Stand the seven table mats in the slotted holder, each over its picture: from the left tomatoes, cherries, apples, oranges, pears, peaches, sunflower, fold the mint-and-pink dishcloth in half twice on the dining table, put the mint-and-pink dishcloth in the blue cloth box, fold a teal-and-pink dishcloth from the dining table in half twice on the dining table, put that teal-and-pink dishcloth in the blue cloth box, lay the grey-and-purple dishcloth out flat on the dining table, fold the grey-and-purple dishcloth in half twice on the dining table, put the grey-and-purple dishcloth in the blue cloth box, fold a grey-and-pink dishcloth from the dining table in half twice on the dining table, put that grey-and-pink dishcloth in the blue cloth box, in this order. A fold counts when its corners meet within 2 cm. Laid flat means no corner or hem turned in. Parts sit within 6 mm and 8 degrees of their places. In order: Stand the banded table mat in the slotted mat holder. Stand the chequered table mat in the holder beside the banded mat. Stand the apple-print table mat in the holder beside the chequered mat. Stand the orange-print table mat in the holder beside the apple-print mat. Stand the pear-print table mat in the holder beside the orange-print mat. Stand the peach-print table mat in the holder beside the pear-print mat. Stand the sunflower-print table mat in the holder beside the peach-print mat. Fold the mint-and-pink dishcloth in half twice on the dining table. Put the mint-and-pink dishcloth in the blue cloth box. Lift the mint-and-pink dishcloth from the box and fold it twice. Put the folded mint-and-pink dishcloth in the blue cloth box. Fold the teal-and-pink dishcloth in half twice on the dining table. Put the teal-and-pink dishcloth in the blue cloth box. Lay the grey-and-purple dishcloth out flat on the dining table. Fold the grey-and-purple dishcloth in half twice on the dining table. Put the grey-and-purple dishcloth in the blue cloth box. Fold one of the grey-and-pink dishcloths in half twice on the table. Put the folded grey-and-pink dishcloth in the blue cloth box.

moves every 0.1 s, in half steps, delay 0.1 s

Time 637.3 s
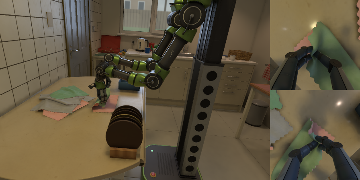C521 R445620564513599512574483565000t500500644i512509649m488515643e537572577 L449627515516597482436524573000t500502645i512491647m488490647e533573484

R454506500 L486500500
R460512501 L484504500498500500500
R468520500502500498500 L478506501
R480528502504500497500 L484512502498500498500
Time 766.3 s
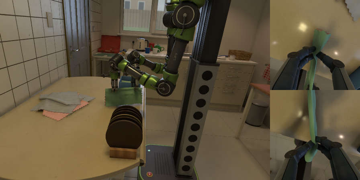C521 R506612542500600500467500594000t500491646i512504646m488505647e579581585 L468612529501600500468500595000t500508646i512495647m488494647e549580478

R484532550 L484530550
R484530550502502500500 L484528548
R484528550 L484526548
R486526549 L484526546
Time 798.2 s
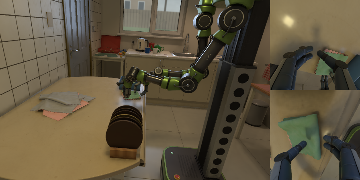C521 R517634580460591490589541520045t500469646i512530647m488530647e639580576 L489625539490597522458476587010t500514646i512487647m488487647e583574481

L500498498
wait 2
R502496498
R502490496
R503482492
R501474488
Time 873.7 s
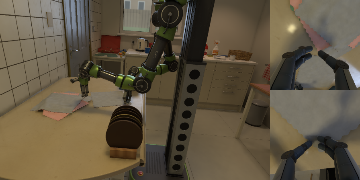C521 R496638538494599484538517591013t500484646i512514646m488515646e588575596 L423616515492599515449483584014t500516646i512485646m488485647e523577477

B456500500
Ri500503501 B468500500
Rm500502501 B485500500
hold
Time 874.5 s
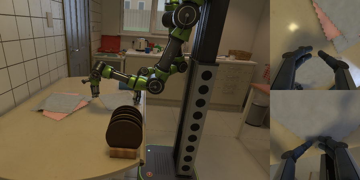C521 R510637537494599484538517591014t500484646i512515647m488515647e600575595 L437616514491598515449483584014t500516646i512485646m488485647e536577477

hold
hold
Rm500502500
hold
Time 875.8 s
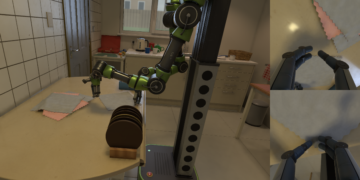C521 R511637536493599485541517590015t500484646i512516647m488516647e600575596 L438616514491598515449483584014t500516646i512485646m488485647e536577477

R493500477500512500500
R493502477500514500500
R495500477500512502500i500499500m500499500
R496500479500512502500
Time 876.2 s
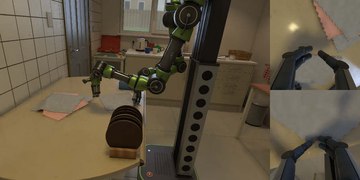C521 R509637533492599485547517587015t500484646i512516647m488516647e597576597 L438616514491598515449483584014t500516646i512485646m488485647e536577477

R496500483498510502500
R497500488498508500500
R499500492
hold
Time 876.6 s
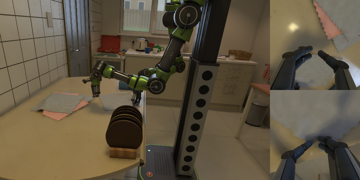C521 R508637530491599485552517584014t500484646i512515647m488516647e596576598 L438616514491598515449483584014t500516646i512485646m488485647e536577477

R500500498m500499500
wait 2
R500496500t500492500i500508500m500508500 L505500505t500508500i500491500m500492500
R500492500t500483500i500519499m500519499 L509502511498502500500t500517500i500483500m500484500
R500482500t500480500i500527498m500527498 L515504522498504500500t500520500i500480500m500481500
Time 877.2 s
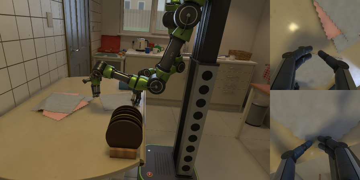C521 R508637530491599485552517584027t500477646i512521647m488522647e595576598 L438616515491598515449483584028t500523646i512479647m488478647e536577477

R500474502i500517500m500516500 L522506531496506498500t500514500
R497468508502494500500i500506500m500506500 L527510540496506498500m500492500
R494468515504486500500 L531510544494506497500
R489474525506476501500 L531510544494506497500
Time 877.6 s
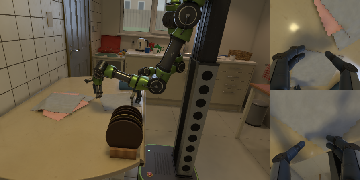C521 R508633531492599485551517585057t500463646i512537646m488537646e596576597 L441617520492599513452485586054t500537646i512465647m488465647e538578478

R486484533506468499500 L531510544494506497500
R483490538506462499500 L533512544496508498500
R483492540508460499500 L533512544496508498500
R485492540508462499500 L533512542496508498500
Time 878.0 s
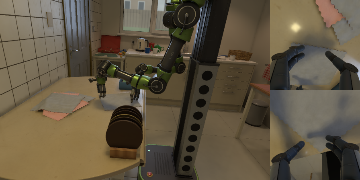C521 R505630537494599488534514593057t500463646i512537646m488537646e594577592 L447619528494599510455489589055t500537646i512464647m488464647e539578480

R485494540508462499500 L531510542496506498500
R485494540508462499500 L531512542494506497500
R485494540508462499500 L529512540494506497500
R485492540508462499500 L526514535494508497500
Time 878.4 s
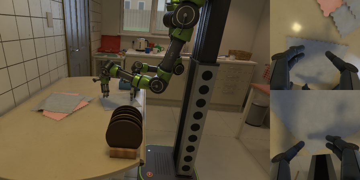C521 R502629545497600492509509599057t500463646i512536646m488537646e589579587 L452622536497600506459493591055t500537646i512464647m488464647e540578482

R485492540508462499500 L522512531494508497500
R483492540510462499500 L521514527494508497500
R485494540510462499500 L521514527494506497500
R485494538508462499500 L521516525494506497500
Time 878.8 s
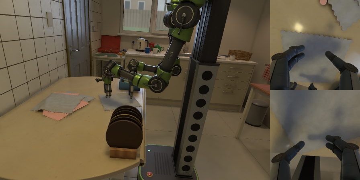C521 R500628551499600495489504599057t500463646i512536646m488537646e583580584 L456624540498600503463496593055t500537646i512464647m488464647e540578483

R485494537508464499500 L519514524496506498500
R488494529506472499500 L516510518496506498500
R491496521506480499500 L510508513
L507504507498502500500
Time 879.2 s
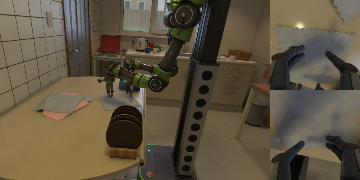C521 R497627557499600499470501595057t500463646i512536646m488537646e577581583 L459627544500600501466499594055t500537646i512464647m488464647e540577485

hold
hold
hold
hold
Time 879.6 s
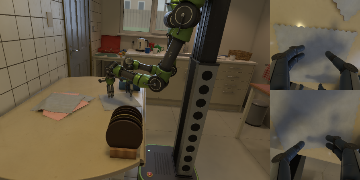C521 R497627558500600500467500594057t500463646i512536646m488537646e576581583 L459627545500600500466500594055t500537646i512464647m488464647e540577485

hold
L502498498
hold
R502498500
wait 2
R502502498 L502502498
R502506498 L502506498
R502514498 L502514498
R500520500 L500520500500502500500
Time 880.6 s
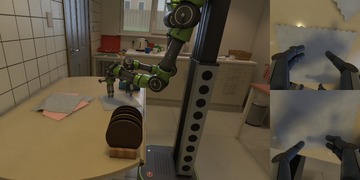C521 R497628558500600500467500594057t500463646i512536646m488537646e576581583 L459628544500600500466500594055t500537646i512464647m488464647e540578485

R500524500 L500524500
R500526500 L500526500
R502526500 L500526500
R502526500500500502500 L502528500
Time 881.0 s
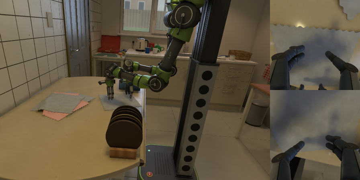C521 R497632558500600500467500594057t500463646i512536646m488537646e577581583 L459632545500600500467500594055t500537646i512464647m488464647e540577485

R502524500 L502524500498500500500
R502520500 L502520500
R502514498 L502514500
R502510498 L502510498
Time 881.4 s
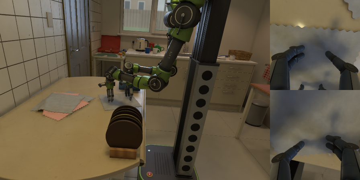C521 R497637558500600500467499594057t500463646i512536646m488537646e577581583 L459636545500600499467501594055t500537646i512464647m488464647e539577485

R500508498 L502508498
R500506500 L502506498
R500506500 L502506500
hold
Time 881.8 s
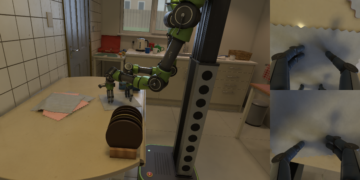C521 R497638558500600500467499594057t500463646i512536646m488537646e577581583 L459638545500600499467501594055t500537646i512464647m488464647e539577485

R502502498
hold
hold
Rt500505500i500495500m500495500 Lt500495500i500505500m500505500
hold
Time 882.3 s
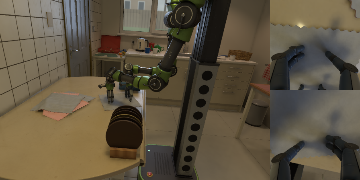C521 R497638558499600500467500594056t500463646i512536646m488536646e577581583 L459638545500600499467501594054t500536646i512464647m488464647e539577485

Rt500505500 Lt500495500i500505500m500505500
R502500500t500505500i500495500m500495500 Lt500495500i500505500m500505500
Rt500505500i500495500m500495500 Lt500495500i500505500m500505500
Rt500505500m500495500 Lt500495500i500505500m500505500
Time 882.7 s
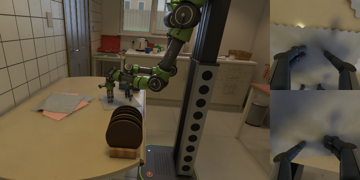C521 R497638558499600500467500594044t500469646i512530646m488530646e577581583 L459638545500600499467501594042t500530646i512471647m488470647e539577485

Rt500505500i500495500m500495500 Lt500494500i500505500m500505500
Rt500505500i500495500m500495500 Lt500494500i500505500m500505500
Rt500505500m500495500 Lt500494500i500505500m500505500
Rt500505500i500495500m500495500 Lt500494500i500505500m500505500
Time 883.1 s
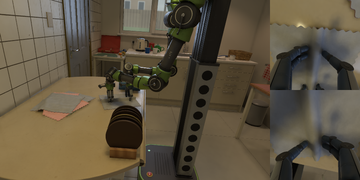C521 R497638558499600500467500594035t500474646i512525646m488525646e577581583 L459638545500600499467501594032t500525646i512476647m488475647e539577485

Rt500505500i500496500m500495500 Lt500494500i500505500m500505500
Rt500505500i500496500m500495500 Lt500494500i500505500m500505500
Rt500505500i500496500m500495500 Lt500494500i500505500m500505500
Rt500506500i500496500m500495500 Lt500494500i500505500m500505500
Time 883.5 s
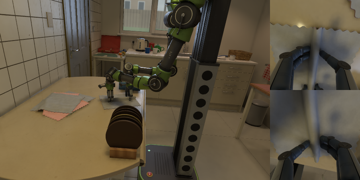C521 R497638558499600500467500594025t500479646i512521646m488520647e577581583 L459638545500600499467501594021t500519646i512481647m488480647e539577485

Rt500506500i500496500m500495500 Lt500494500i500505500m500505500
Rt500506500i500496500m500495500 Lt500494500i500505500m500506500
Rt500506500i500496500m500495500 Lt500494500i500505500m500506500
Rt500506500i500496500m500495500 Lt500494500i500505500m500506500
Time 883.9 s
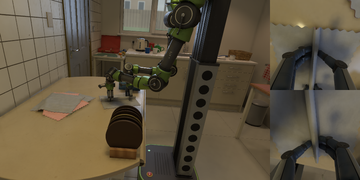C521 R497638558499600500467500594012t500486646i512516646m488514647e577581583 L459638545500600499467501594007t500511646i512487647m488487647e539577485

Rt500506500i500496500m500495500 Lt500494500i500506500m500506500
Rt500506500i500496500m500495500 Lt500494500i500506500m500506500
Rt500506500i500496500m500495500 Lt500494500i500506500m500506500
Rt500506500i500496500m500494500 Lt500498499i500506499m500507499
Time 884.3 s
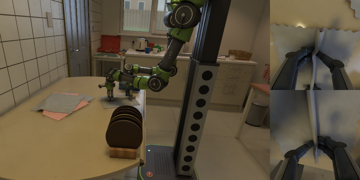C521 R497638558499600500467500594002t500492646i512512646m488510647e577581583 L459638545500600499467501594000t500508647i512491648m488490648e539577485

Rt500506499i500495500m500494499 L502504496500500500500i500507499m500508499
Rt500501499i500495500m500493499 Li500508498m500503498
Rt500501499i500494500m500497499 Lt500496499i500505499m500504499
Ri500493500 Lt500487495i500508496m500510496
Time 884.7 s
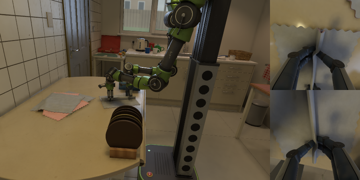C521 R497638558499600500467499594000t500491647i512509648m488508648e577581583 L459638545500600499467501594000t500509647i512494648m488492648e539577485

Ri500493499 Lt500479489i500514492m500517492
Ri500495499 Lt500474485i500520489m500522489
Rt500511495i500491496m500491497
Rt500520490i500485492m500485493
Rt500526485i500480489m500480490
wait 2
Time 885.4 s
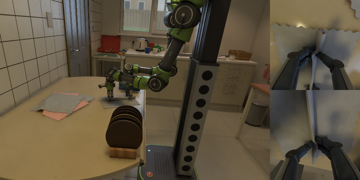C521 R497638558499600500467499594000t500492646i512506647m488507647e577581583 L459638545500600499467501594000t500507646i512494647m488493647e539577485

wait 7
R502498498 L502500498
R502494498 L502494498
R502486500 L500486498
R502478500 L500476498
R504466498 L500466498502500500500
R505458495498500500500 L503458494
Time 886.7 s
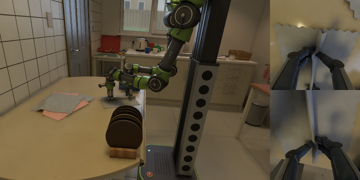C521 R496635558499600500467499594000t500492646i512506647m488507647e577581583 L459635545500600499467501594000t500507646i512494647m488493647e540577485

R508446487 L506446487
R508436481 L509436479
R511430473 L511430473
R514430469 L512430469
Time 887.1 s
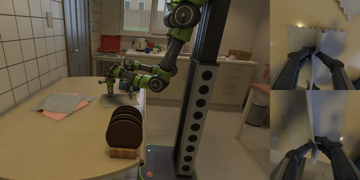C521 R497626556499600499467500594000t500492646i512506647m488507647e577581583 L460626542500600500467500594000t500507646i512494647m488493647e541578484

R517434462500498498500 L515432462
R519436456 L517436456
R520442450 L521442446500498500500
R523448446500498500500 L523448440
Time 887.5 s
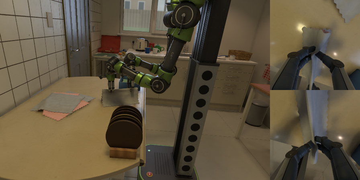C521 R500615549500600500466500594000t500492646i512506647m488507647e575581584 L462615536500600500467500594000t500507646i512494647m488493647e544579481

R525454441 L526452437
R528458439 L526458435498498500500
R528468439 L526468437
R525478443 L523478440
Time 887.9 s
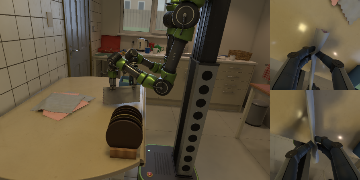C521 R504607539499600500465500594000t500492646i512506647m488507647e574581584 L466607525500600500466500594000t500507646i512494647m488493647e548580477

R522490448 L521490446
R519498456 L518498454
R514502467 L515502463
R511502477 L509502475
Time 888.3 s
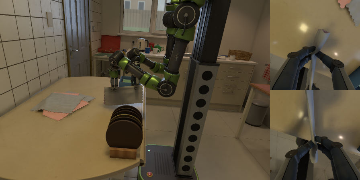C521 R507605531500600500465500594000t500492646i512506647m488507647e572581584 L470605517500600500465500594000t500507646i512494647m488493647e553581475

hold
hold
hold
hold
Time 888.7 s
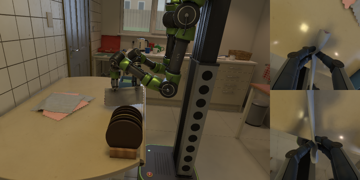C521 R508605528500600500465500594000t500492646i512506647m488507647e572581584 L470606514500600500466500594000t500507646i512494647m488493647e554581475

hold
hold
hold
R504500500500498500500
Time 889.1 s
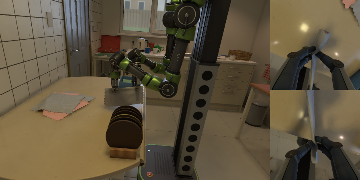C521 R508605528500600500465500594000t500492646i512506647m488507647e572581584 L470606514500600500465500594000t500507646i512494647m488493647e554581475

hold
hold
R502500502
hold
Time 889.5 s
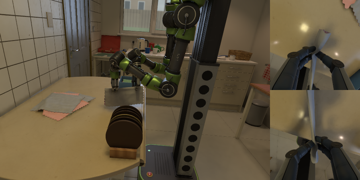C521 R508605528500600500465500593000t500492646i512506647m488507647e572581584 L470606514500600500466500594000t500507646i512494647m488493647e554581475

hold
R502506504 L500502502
R499510508 L499508506
R496520518 L496518516
R493530525 L491528525
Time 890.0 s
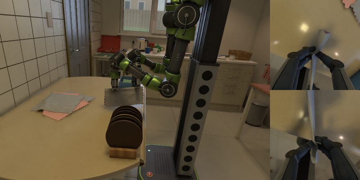C521 R507607529500600500465500593000t500492646i512506647m488507647e573581584 L470607515500600500466500594000t500507646i512494647m488493647e553581475

R490536535 L488534535
R487538543 L485538540
R484538548 L484536546
R484536552 L484534548
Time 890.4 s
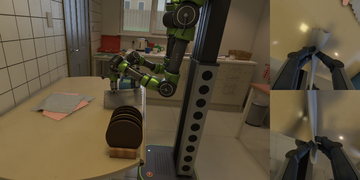C521 R504613537500600499465500593000t500492646i512506647m488507647e575581585 L467614523500600499465501594000t500507646i512494647m488493647e551580476

R484534552500502500500 L482530550
R484530552 L482528550
R482530550 L482528548
R482530550502502500500 L484526548
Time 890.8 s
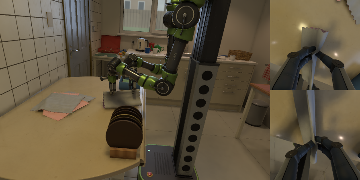C521 R502618544500600499465501594000t500492646i512506647m488507647e577581584 L464618530500600499466501594000t500507646i512494647m488493647e547580479

R484530548502504500500 L485528544
R487528545 L485526542
R487528541500504502500 L487526539
R487528539500506502500 L487526539
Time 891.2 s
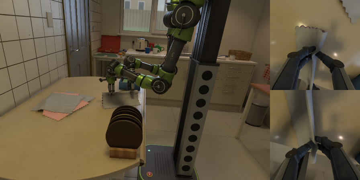C521 R499623552500600499467501594000t500492646i512506647m488507647e577581584 L461623538500600499466501594000t500507646i512494647m488493647e543579482

R487528539 L487526537
R487528537502506500500 L488528535
R488526533502506500500 L488526533
R490526529 L491524527
